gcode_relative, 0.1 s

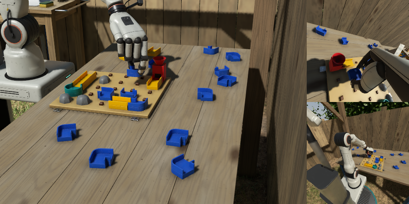R 540 -33 80, 1 0 -100, 73 -68 1, 29, tips 21 32 176, 21 100 178, 9 64 89, -14 61 79, -31 59 72. Base. Camera 971 -1283 545, -26 87 -42, 96 28 -1

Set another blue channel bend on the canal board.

G91 G1 X0.5 Y-0.6 Z-4.5 A0.0 B0.0 C-0.5 S13.4
